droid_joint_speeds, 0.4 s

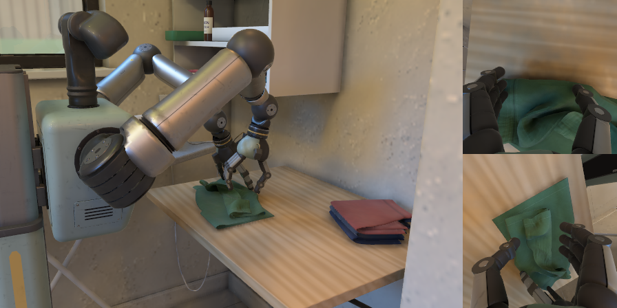R joints 130 2 -124 89 -53 54 19, 484 28 91, -23 6 -97, -92 32 24, 66, tips 0 -43 145, 23 41 147, 0 41 147, -23 41 147. L joints -52 146 55 120 -66 -5 -94, 561 202 48, 43 10 -90, 10 -99 -7, 112, tips 0 65 145, 23 -64 146, 0 -64 146, -23 -64 147. Torso joints 547. Camera -87 -996 499, 44 86 -26, 89 -46 1

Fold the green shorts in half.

[-0.03, -0.02, -0.03, -0.05, 0.03, 0.06, -0.09, 0.48, 0.000, 0.000, 0.000, 0.000, 0.000, 0.000, 0.000, 0.000, 0.000, 0.000, 0.000, 0.000, -0.01, 0.02, 0.00, -0.04, 0.00, 0.04, -0.02, 0.12, 0.000, 0.000, 0.000, 0.000, 0.000, 0.000, 0.000, 0.000, 0.000, 0.000, 0.000, 0.000, 0.000]
